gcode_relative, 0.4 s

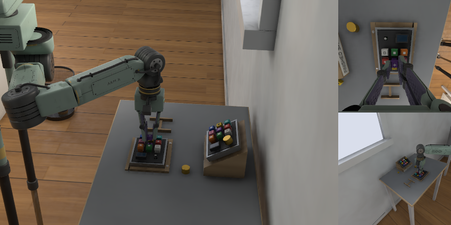R 598 -192 873, 0 0 -100, -99 11 0, 17. Base. Camera 603 -1417 1694, 4 85 -52, 100 -3 2

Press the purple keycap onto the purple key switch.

G91 G1 X0.6 Y-0.5 Z-12.2 A0.0 B0.0 C0.0 S11.5
